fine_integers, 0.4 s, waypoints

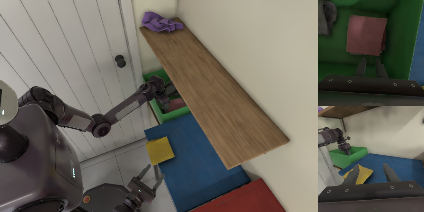R 399 -61 938, 84 54 -9, 54 -84 0, 64. L 615 327 827, 21 -8 -97, 0 -100 8, 25. Base. Camera 335 -364 1800, 20 58 -79, 93 -38 -5
39901,-6090,93789,-19929,-5854,-18181,6387,61477,32652,82654,30470,168,3281,2450,0,0,0

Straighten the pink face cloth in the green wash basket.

39883,-6111,93782,-19924,-5853,-18187,6387,61446,32663,75403,30333,62,851,2450,0,1,6
